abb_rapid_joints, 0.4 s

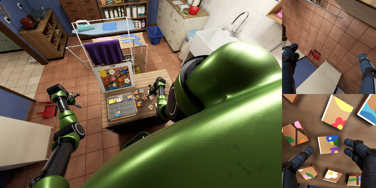R joints 42 8 70 32 -103 54, 402 -429 47, 0 0 -100, -9 -100 0, 66, tips 0 -42 145, 12 41 147, -12 41 147. L joints 0 37 56 0 -104 0, 727 220 214, 48 0 -88, -88 0 -48, 126, tips 0 75 145, 12 -74 147, -12 -74 147. Torso joints 830. Base. Head -37 61. Camera 87 -40 987, 38 -29 -88, -60 -80 0
T_ROB_R: MoveAbsJ [41.7,8.3,70.1,32.2,-102.9,53.6], vmax, fine, tool0;
T_ROB_R: g_MoveTo 66.3;
T_ROB_R: Set_thumb [0.0,-42.4,145.2];
T_ROB_R: Set_index [11.5,41.1,146.7];
T_ROB_R: Set_middle [-11.5,40.9,146.9];
T_ROB_L: MoveAbsJ [0.0,36.9,56.1,0.0,-104.4,0.0], vmax, fine, tool0;
T_ROB_L: g_MoveTo 126.1;
T_ROB_L: Set_thumb [0.0,75.2,145.4];
T_ROB_L: Set_index [11.5,-74.1,146.5];
T_ROB_L: Set_middle [-11.5,-74.1,146.5];
Set_torso [829.9];
Set_base [0.0,0.0,0.0];
Set_head [-36.7,61.2];

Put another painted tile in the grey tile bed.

T_ROB_R: MoveAbsJ [41.8,9.3,65.6,32.0,-99.9,51.8], vmax, fine, tool0;
T_ROB_R: g_MoveTo 66.6;
T_ROB_R: Set_thumb [0.0,-42.7,145.2];
T_ROB_R: Set_index [11.5,41.4,146.7];
T_ROB_R: Set_middle [-11.5,41.2,146.9];
Set_base [-0.1,-0.1,0.0];
Set_head [-36.6,61.2];
